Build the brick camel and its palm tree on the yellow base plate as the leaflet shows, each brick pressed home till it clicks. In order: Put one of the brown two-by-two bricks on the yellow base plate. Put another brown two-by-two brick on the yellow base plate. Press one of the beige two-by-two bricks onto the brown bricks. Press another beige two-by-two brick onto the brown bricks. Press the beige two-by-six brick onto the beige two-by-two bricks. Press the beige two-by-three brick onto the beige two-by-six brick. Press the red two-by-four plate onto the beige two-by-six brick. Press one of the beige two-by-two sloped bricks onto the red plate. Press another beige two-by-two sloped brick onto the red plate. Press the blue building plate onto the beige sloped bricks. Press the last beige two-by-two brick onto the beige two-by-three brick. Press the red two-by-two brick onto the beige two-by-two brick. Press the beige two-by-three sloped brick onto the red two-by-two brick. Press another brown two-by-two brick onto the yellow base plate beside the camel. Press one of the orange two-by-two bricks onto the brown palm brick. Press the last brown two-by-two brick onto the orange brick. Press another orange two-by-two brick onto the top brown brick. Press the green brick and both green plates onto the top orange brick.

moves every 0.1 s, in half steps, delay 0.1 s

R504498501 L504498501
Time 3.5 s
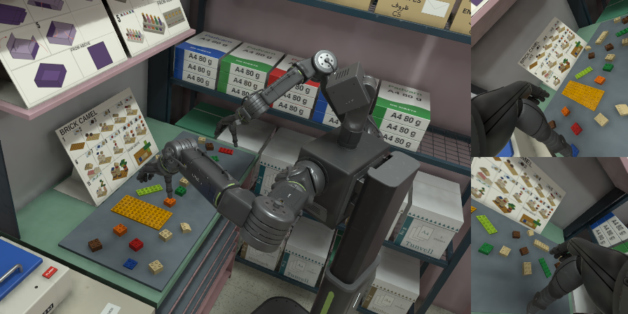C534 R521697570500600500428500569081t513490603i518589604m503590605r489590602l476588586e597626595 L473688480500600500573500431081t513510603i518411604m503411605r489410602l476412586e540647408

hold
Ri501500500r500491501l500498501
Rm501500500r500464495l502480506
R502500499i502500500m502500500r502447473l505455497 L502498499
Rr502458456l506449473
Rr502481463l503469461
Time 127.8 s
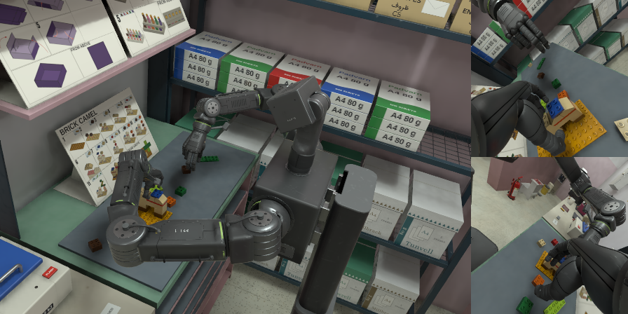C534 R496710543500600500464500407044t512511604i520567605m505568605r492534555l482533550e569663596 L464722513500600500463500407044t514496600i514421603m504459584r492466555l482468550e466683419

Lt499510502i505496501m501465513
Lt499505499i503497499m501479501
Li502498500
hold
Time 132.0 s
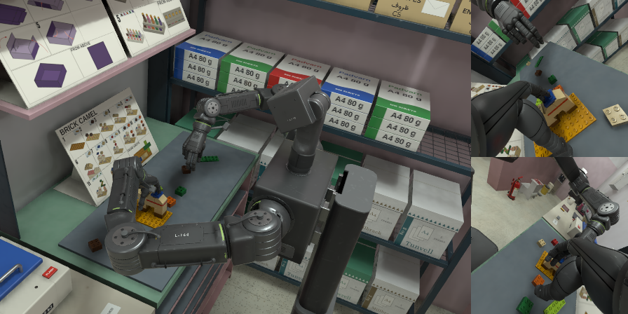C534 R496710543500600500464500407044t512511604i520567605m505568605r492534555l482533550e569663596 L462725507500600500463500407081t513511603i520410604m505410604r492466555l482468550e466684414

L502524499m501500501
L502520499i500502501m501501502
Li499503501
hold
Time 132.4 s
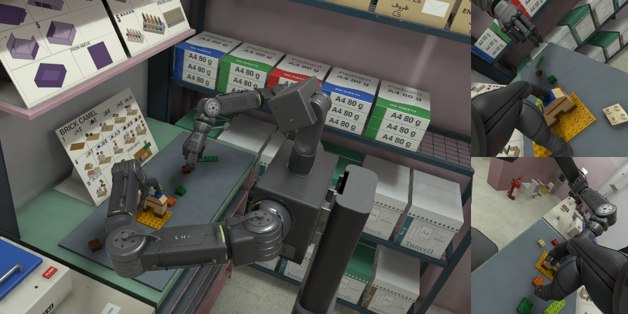C534 R496710542500600500464500407044t512511604i520567605m505568605r492534555l482533550e569663596 L462726507501600502463502407081t513511603i520409603m505410604r492466555l482468550e467685414

hold
Li499504501
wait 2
Li499505501
Lm500501502
hold
Li498507502
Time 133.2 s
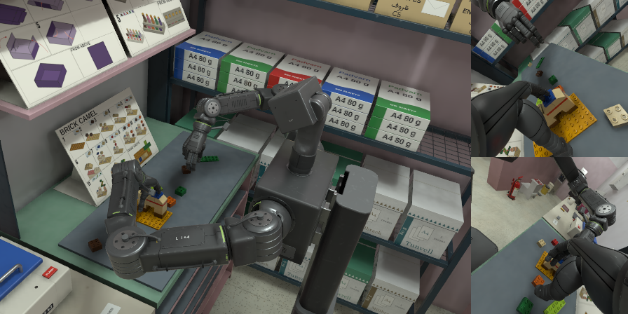C534 R496710542500600500464500407044t512511604i520567605m505568605r492534555l482533550e569663596 L462726507501600503463503407081t513511603i520410603m505411605r492466555l482468550e467685413

Li498509503
Li498511503m501500502
Li499512503
Li499513503
Li499513503
hold
Lm500498501
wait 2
Lm501497500
hold
Lm500496500
hold
Li500511503
hold
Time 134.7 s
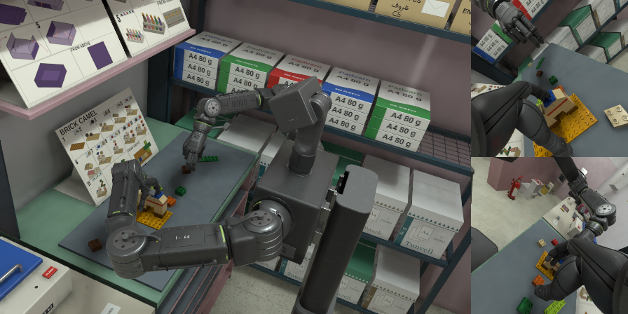C534 R496710543500600500464500407044t512511604i520567605m505568605r492534555l482533550e569663596 L462726508501600503463503407081t513511603i519413605m505412605r492466555l482468550e467685413

Lm500496501
Lm500495500
hold
Lm500495500
hold
Li501512502m500495500
hold
Lm500494500
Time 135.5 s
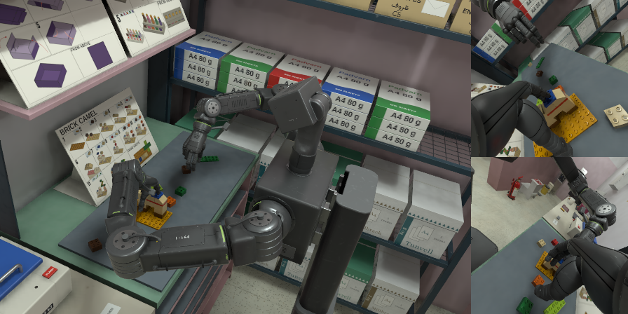C534 R496710543500600500464500407044t512511604i520567605m505568605r492534555l482533550e569663596 L462726508501600503463503407081t513511603i520413605m505411605r492466555l482468550e467685413

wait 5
Lm500493500
hold
hold
Lm499493499
hold
Li499511503
hold
Lm499493499
hold
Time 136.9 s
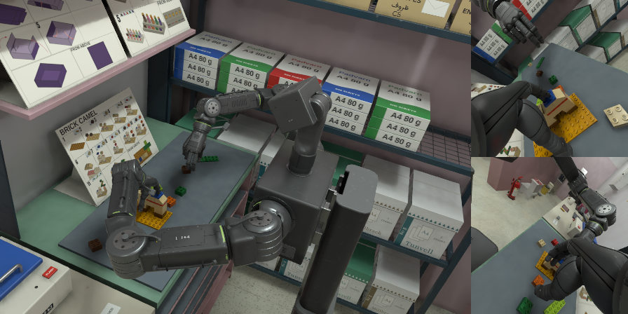C534 R496710542500600500464500407044t512511604i520567605m505568605r492534555l482533550e569663596 L462726507501600503463503407081t513511603i519412605m505411605r492466555l482468550e467685413

hold
Lm499493499
hold
Li501513502
Li501513503
hold
Lm499492500
hold
hold
Lm499492499
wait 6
Lm499492498
hold
hold
R498504492500502500500 L503512498
R493510479500504500500 L502504496t500498501m499494499
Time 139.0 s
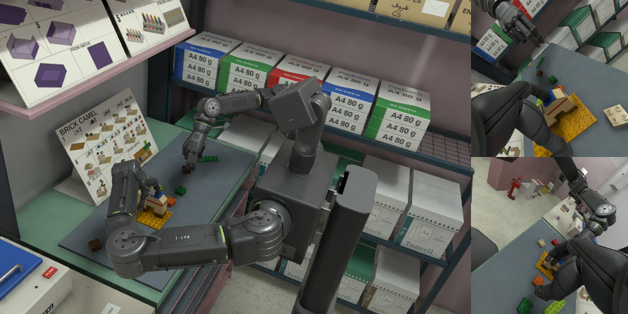C534 R496710542500600500464500407044t512511604i520567605m505568605r492534555l482533550e569663596 L462726507501600503463503407081t513511603i520412605m505411605r492466555l482468550e467685413

R485522458500506500500 L501494497t500488502i500511502m500499500
R479532434500510500500 L500482496t500483501i500514501m500501500
R471544413500514500500 L488476484
R466552393501518502500e417494476 L471476461t499490500i500499500
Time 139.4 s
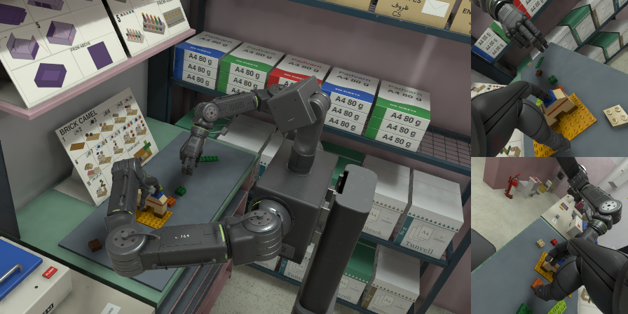C534 R494713537501600500461500408044t512511604i520567605m505568605r492534555l482533550e565663595 L462725507501600501463501407073t513500605i520418606m505410605r492466555l482468550e466684414

R463560383501520502500e401490464 L449482439t500494500i500501500m500508501
R462562377499520503500 L434494420t501479497i499511499m500517500r500500498l500499498
R463566378498520501500 L424506410t500498500i500504499m500505500r499500500l500499500
R463568378498518501500 L420514408i500502499m500504499e511502455
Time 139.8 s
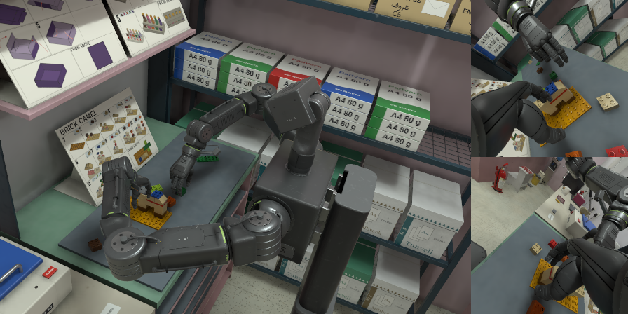C534 R487723519501600501451501413043t512511604i520567605m505568605r492534555l482533550e549662589 L455722499500600500463500407051t513486604i519427606m505419606r492466555l482467550e467683408

R465568386499518503500 L424522414i501502500m500505500r500500501l500500501e511500462
R469564398499516503500 L434526425m500511500
R476558422499514503500 L451530443t501487498i500506500m500505500r500500499l500500499
R486550448 L470530464t502470492i499514498m500510498r500500498l500500498
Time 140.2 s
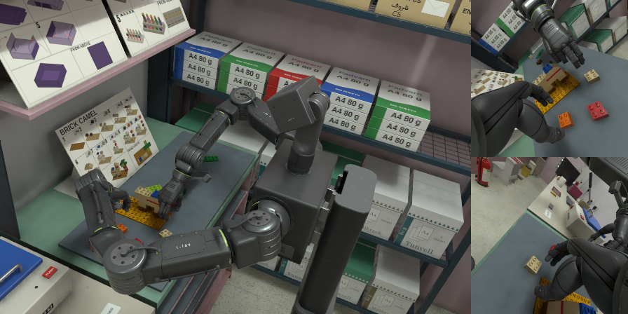C534 R481734500501600501442501418043t512511604i520567605m505568605r492534555l482533550e531665578 L442725484500600500463500407047t513489605i520431605m505428605r492466555l482467550e469683401

R494534473 L487524482t500501500i500501500m500501500r500500501l500501500
R500520491 Lt499514502i500496501m500501501r500500501l500500501
hold
Li500497500
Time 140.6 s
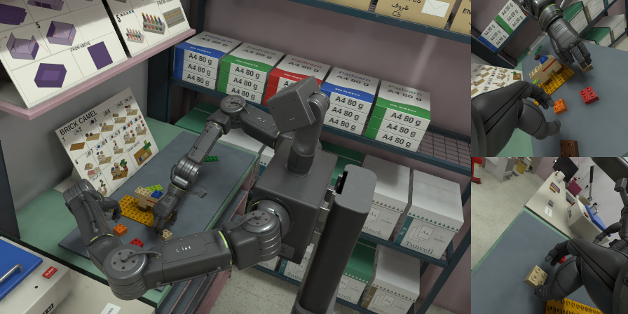C534 R479741493500600500439501421043t512511604i520567605m505568605r492534555l482533550e526670573 L437730479500600500463500407034t513481604i520435605m505432605r492467555l482467550e470685399

Ll501500500
hold
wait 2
L503498505
hold
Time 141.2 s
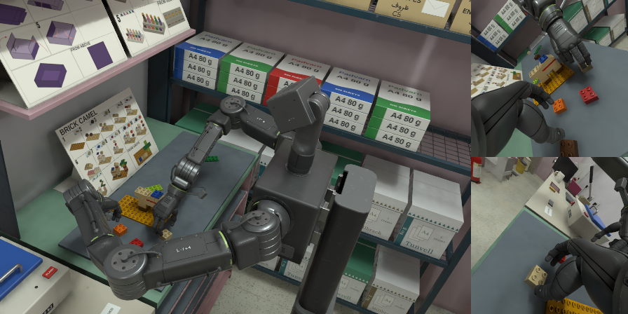C534 R479741493500600500439500421043t512511604i520567605m505568605r492534555l482533550e526671573 L437730479500600500463500407044t512489605i520432605m505432606r492466555l482467550e470685399

hold
L504500502
hold
hold
hold
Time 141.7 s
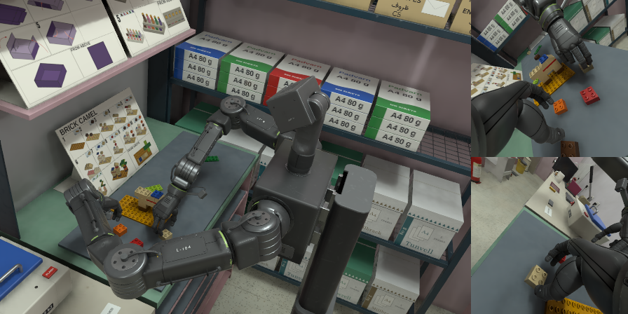C534 R479741493500600500439500421043t512511604i520567605m505568605r492534555l482533550e526671573 L438730480500600500463500407044t512489605i520432605m505432606r492466555l482467550e470685400

R504512500498502501500
R504526500t500503500i500497500m500497500
R504534500t500508500i500492500m500492500
R503530501t501505500i500498500m500498500
R503522501t502518497i499492499m500492498r500500498l500500499
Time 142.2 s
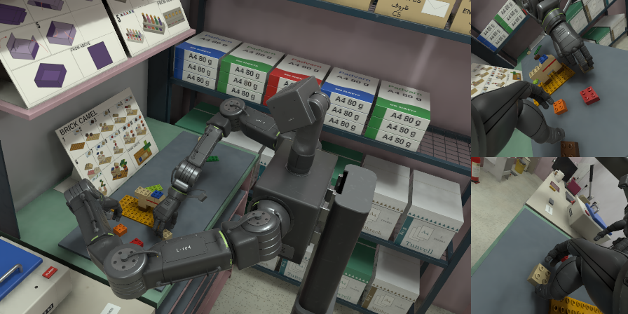C534 R479745493500600500439500421037t512514604i520564605m505564605r492534555l482533550e526674573 L438730480500600500463500407044t512489605i520432605m505432606r492466555l482467550e470685400

R503512501t500502500i500496500m500496500r500499500l501500500
R503506501t500497500i500498500m500499500
R503506501t501514496i499493498m500494498r500500499l500500499
Rt503532488i498485496m500486495r500500498l500500498
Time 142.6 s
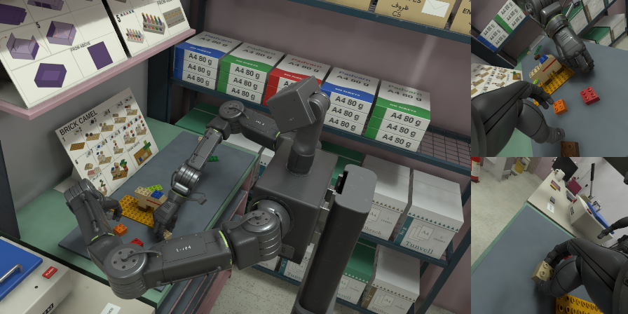C534 R479747493500600499438499421030t513518604i520560605m505561605r492533555l483533550e526676573 L438730480500600500463500407044t512489605i520432605m505432606r492466555l482467550e470685400

R503500501t505541479i498480493m499481492r500500497 L503498501
R500488500l501500498
R495472503t505540479i498479493m499480492r500500498l501500498
R475454512500496500500t505539480r500500498
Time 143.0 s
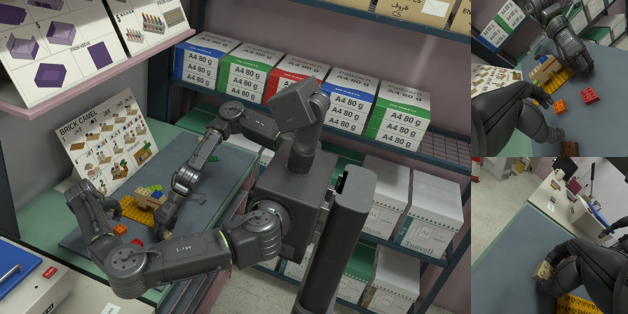C534 R479747493500600500438499421025t513522604i520560605m504560604r492533552l482533547e526675573 L438730480500600500463500407044t512489605i520432605m505432606r492466555l482467550e470685400

R454442524500494500500t504535483i498481494m501483493r500500498l500500498
R429436538500490500500t503531487i498484496m501485495r500500498
R412430548500486500500t503527490i499486497m501488496r500500498l500500498
R407428560500484500500t502523492i499488497m500489496r500501498
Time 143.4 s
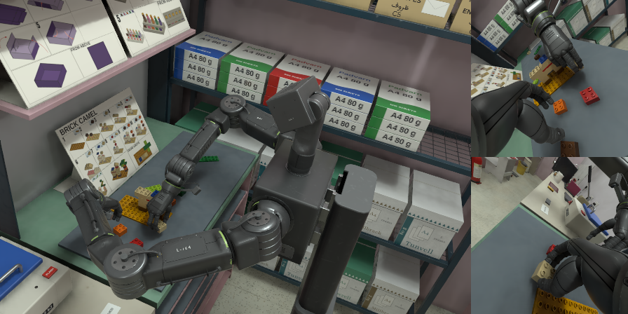C534 R472739496500600500441500419026t513522604i519560605m505560605r492533550l482533545e525669573 L438730480500600500463500407044t512489605i520432605m505432606r492466555l482467550e470685400

R411428569498480501500t502520494i499489498m499490497l500501499
R423432583498478501500t501517495i499491498m499492498l500501499
R439438595498476501500t501516496i499492498r500501499e499512498 Le498502505
R466454598501476502500t501515496i500493498m500493498l500501499
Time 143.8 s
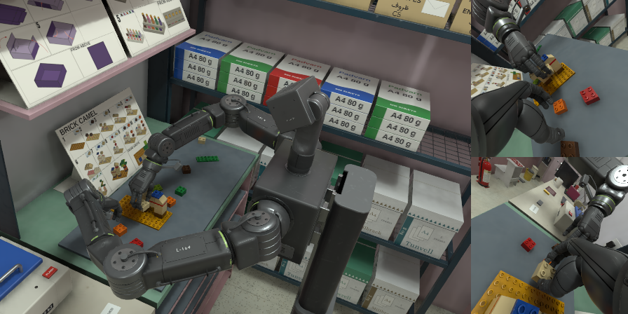C534 R456727508500600500450500414027t513521604i520560605m505560605r492534548l482534544e525669572 L438730480500600500463500407044t512489605i520432605m505432606r492466555l482467550e470685400

R490476591501478502500t502518495i499491498m500492497
R503504565501484502500t502522493i499490498m500490497r499501499
R505522536t503528489i499487496m500487495
R503522514t503530488i499485496m499486495
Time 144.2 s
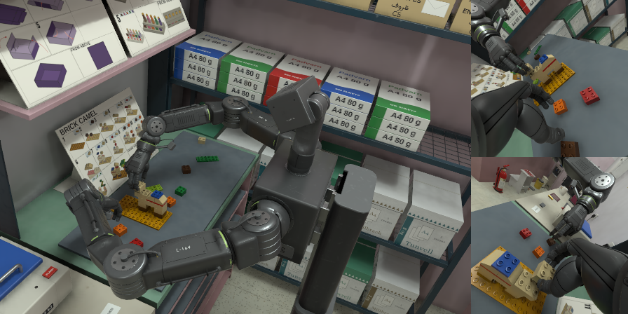C534 R452723523500600499462499408026t513521604i520560605m505560605r492535547l482535543e527672574 L438730480500600500463500407044t512489605i520432605m505432606r492466555l482467550e470685400

R504514502t503530488i498484496m499485495r500501500
hold
Rt503527490i498485496m500486495
Rt502524492i499487497m500488496
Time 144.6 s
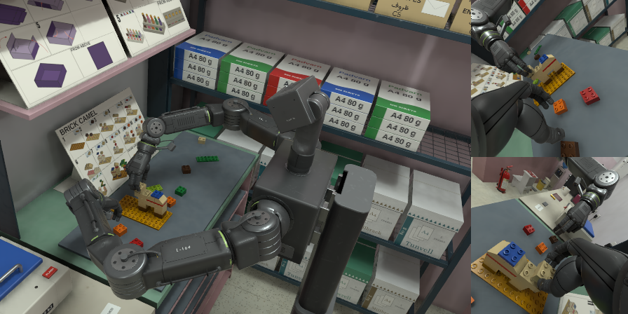C534 R452725524500600500463500407026t513521604i519560605m505560605r491536547l482535543e527673574 L438730480500600500463500407044t512489605i520432605m505432606r492466555l482467550e470685400

R503498501t502520494i499490497m500490497
R504498502t501516496i500492498m500493498
R507496505t501514497i500493499m500494498
R508496507t501513497i500494499
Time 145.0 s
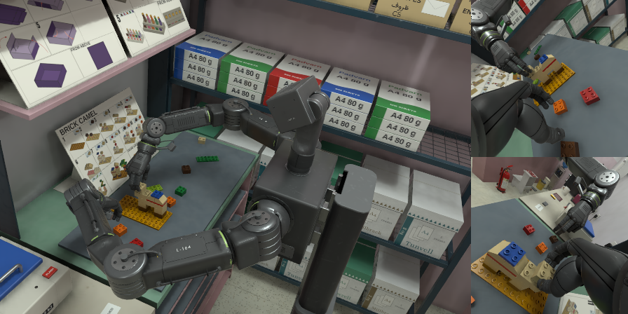C534 R452725524500600500462500407027t513520604i520559605m505560605r491536547l482535543e527673574 L438730480500600500463500407044t512489605i520432605m505432606r492466555l482467550e470685400

R507498505t502515496i499493498
R504500502t502516496m500493498
R502502499t502518495i499491498m499492497
R502504499t502524492i499488497m499489496
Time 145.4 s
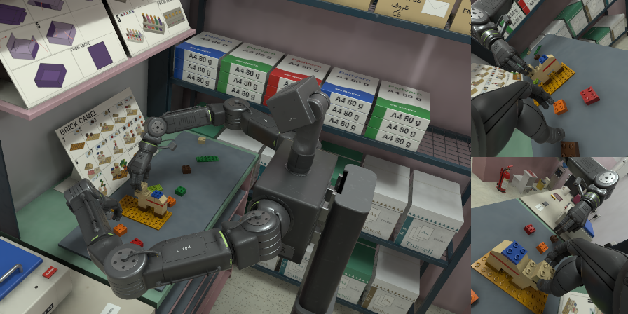C534 R453725525500600500462500407027t513520604i520560605m505560605r491536547l482535543e528673575 L438730480500600500463500407044t512489605i520432605m505432606r492466555l482467550e470685400

R503506498t502526491i498487497m499488496
R504508500t503527490m500487496
R503512501m500488496
R503516501t502525491
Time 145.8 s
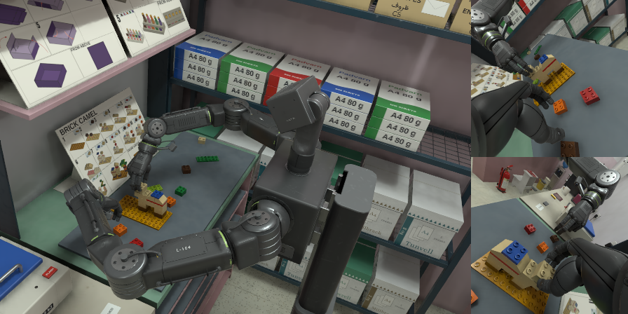C534 R453726525500600500462500407026t513521604i519560605m505560605r491536547l482535543e528673575 L438730480500600500463500407044t512489605i520432605m505432606r492466555l482467550e470685400

R503520501
R503520501t502523492i499487497
Rt502522493i499488497m500489497
R503516501
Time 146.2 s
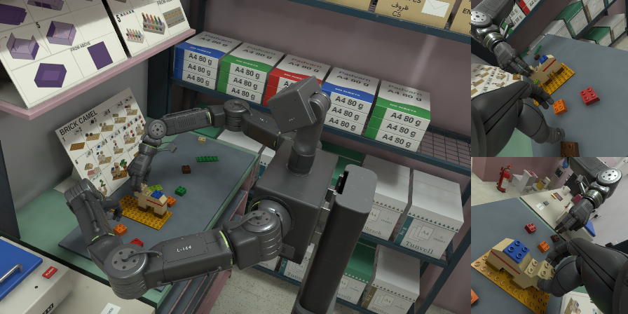C534 R453727525499600500462499407026t513521604i519560605m505560605r491536547l482535543e528674575 L438730480500600500463500407044t512489605i520432605m505432606r492466555l482467550e470685400

Rt502522493i499489497m500490497
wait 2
R503510501t501518495i499491498m500491498 L513502499500504500500
R503506501t500506499i500497500m500497500 L530508499500510500500
R503502501t500499500i500501500m500501500 L556516498500520500500
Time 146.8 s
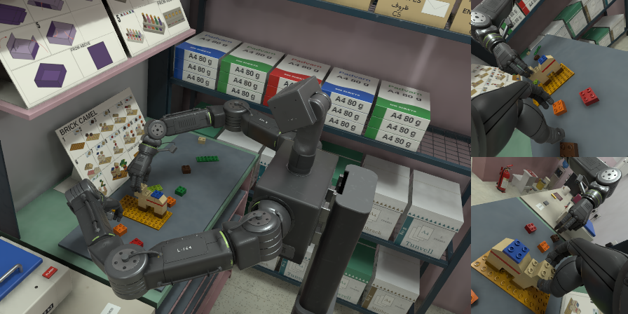C534 R453727525499600500462499407027t513520604i519560605m505560605r491536547l482535543e528675575 L440730480500600500461500408044t512489605i520432605m505432606r492466555l482467550e470686399

R503498501t500499500i500501500m500501500 L576524496500526500500
R503494501t500499500i500502500m500502500e496492498 L588532496502530499500
R503488501t500498500i500502500m500502500 L587540495502530499500
R503476501t500493500i500506500m500506500r500499501l500500501 L567542496502522499500e506516494
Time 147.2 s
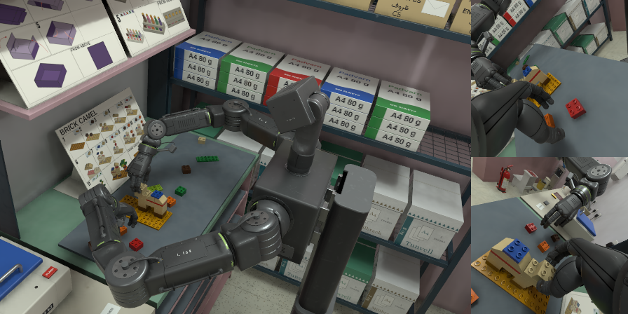C534 R453727525500600500462500407032t513518604i519562605m506562605r491536547l482535543e528674575 L452736479500600500447500415044t512489605i520432605m505432606r492466555l482467550e472689396

R507464501t500492500i500506500m500506500 L542538497500514500500
R531456506t500494500i500504500m500504500r500498505l500498504 L521526500
R559456510t500498500r500499504l500499503
R593474518l501499504
